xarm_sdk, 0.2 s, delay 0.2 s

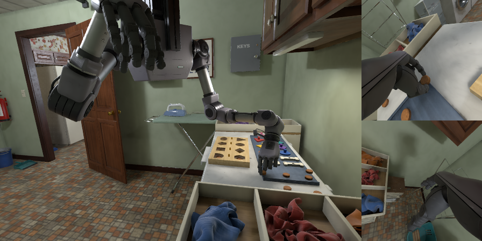R 487 -386 488, 0 0 -100, 100 0 0, 96, tips 15 -12 123, 26 105 124, 5 106 125, -16 106 122, -40 102 103. L 448 208 37, 1 -3 -100, -25 97 -3, 13, tips 15 -27 124, 22 -66 125, 5 -43 71, -11 -40 63, -27 -38 56. Base. Camera 797 -548 460, -75 62 -22, 64 76 -5
right.set_servo_cartesian([486.7, -386.5, 488.4, 179.9, 0.0, 90.0])
right.set_gripper_position(850)
right.move_thumb(15.0, -12.1, 123.1)
right.move_index(25.9, 105.4, 124.4)
right.move_middle(5.0, 106.3, 125.3)
right.move_ring(-16.1, 106.2, 121.7)
right.move_little(-39.7, 102.0, 103.2)
left.set_servo_cartesian([447.6, 207.7, 36.5, -178.2, 0.2, -165.2])
left.set_gripper_position(113)
left.move_thumb(15.1, -26.8, 123.9)
left.move_index(22.1, -65.7, 125.3)
left.move_middle(5.0, -43.4, 70.6)
left.move_ring(-11.4, -40.0, 62.7)
left.move_little(-27.2, -37.9, 56.3)
base.move(0.0, 0.0, 0.0)

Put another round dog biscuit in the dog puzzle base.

right.set_servo_cartesian([486.5, -386.4, 488.3, 180.0, 0.0, 90.1])
left.set_servo_cartesian([389.7, 247.7, 72.2, -178.4, 0.3, -155.5])
left.set_gripper_position(0)
left.move_thumb(16.0, -30.2, 123.5)
left.move_index(22.2, -62.1, 124.5)
left.move_middle(5.0, -43.4, 67.1)
left.move_ring(-11.4, -40.5, 60.5)
left.move_little(-27.1, -38.9, 54.8)
base.move(-0.1, 0.1, 0.0)
